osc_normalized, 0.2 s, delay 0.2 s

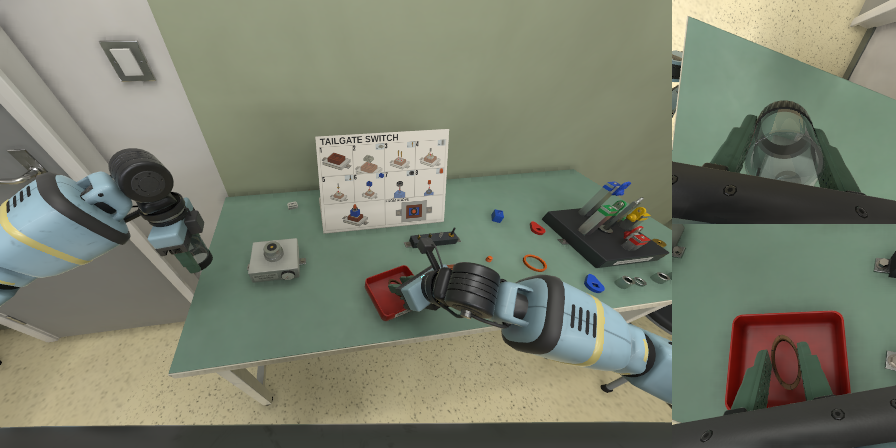R 468 -159 56, 51 31 -80, 53 -85 1, 28. L 488 311 150, -1 0 -100, 97 26 -1, 56. Base. Camera 171 0 565, 71 0 -71, -1 -100 0

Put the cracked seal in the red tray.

[0.000, 0.000, -0.032, 0.000, 0.000, 0.000, -0.13, 0.000, 0.000, 0.000, 0.000, 0.000, 0.000, 0.16, 0.000, 0.000, 0.000]
